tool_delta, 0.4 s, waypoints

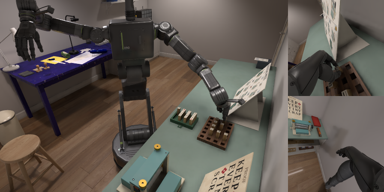R -499 243 797, 0 100 0, 13 0 -99, 96, tips 15 -12 123, 21 106 124, 4 106 125, -13 107 122, -28 104 102. L 452 665 823, 11 99 -8, -57 0 -82, 3, tips 15 -33 124, 16 -59 125, 6 -43 72, -10 -40 64, -21 -39 58. Base. Camera 722, -2 52 85, 100 3 0

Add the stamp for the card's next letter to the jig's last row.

R500500500 L503500478500500500497t501487496i502512496m500500495r500500496l501499497 B500500500
